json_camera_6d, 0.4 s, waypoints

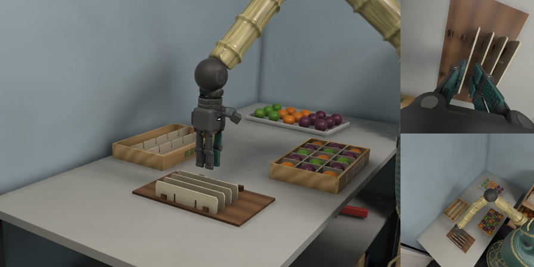R 21 71 1347, -3 96 27, -56 21 -80, 20. Base. Camera 1321, 3 -96 -28
{"arm": {"position": [0.021, 0.071, 1.347], "rotation": [0.830, 0.174, -0.529, -0.556, 0.207, -0.805], "gripper": 0.020}, "base": [0.000, 0.000, 0.000]}

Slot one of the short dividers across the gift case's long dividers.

{"arm": {"position": [0.021, 0.125, 1.362], "rotation": [0.835, 0.171, -0.524, -0.550, 0.209, -0.809], "gripper": 0.020}, "base": [0.000, 0.000, 0.000]}
